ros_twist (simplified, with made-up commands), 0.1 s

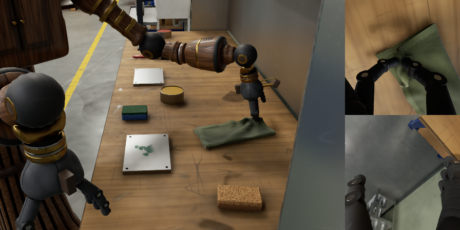R 699 -236 181, 0 0 -100, 0 100 0, 126, tips 0 -75 145, 23 74 147, 0 74 147, -23 74 147. L 631 570 39, 22 14 -97, 44 -90 -3, 2, tips 0 7 143, 23 -103 128, 0 -13 145, -23 -104 128. Camera 1120 -424 614, -59 66 -47, 74 67 0

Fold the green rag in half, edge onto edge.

right_twist: {linear: {x: 0.000, y: 0.000, z: 0.000}, angular: {x: 0.00, y: 0.00, z: 0.00}}
right_gripper: {position: 0.126}
right_thumb: {thumb_x: 0.000, thumb_y: 0.000, thumb_z: 0.000}
right_index: {index_x: 0.000, index_y: 0.000, index_z: 0.000}
right_middle: {middle_x: 0.000, middle_y: 0.000, middle_z: 0.000}
right_ring: {ring_x: 0.000, ring_y: 0.000, ring_z: 0.000}
left_twist: {linear: {x: 0.001, y: 0.003, z: -0.009}, angular: {x: 0.00, y: 0.01, z: -0.04}}
left_gripper: {position: 0.000}
left_thumb: {thumb_x: 0.000, thumb_y: 0.000, thumb_z: 0.000}
left_index: {index_x: 0.000, index_y: 0.000, index_z: 0.000}
left_middle: {middle_x: 0.000, middle_y: 0.000, middle_z: 0.000}
left_ring: {ring_x: 0.000, ring_y: 0.000, ring_z: 0.000}
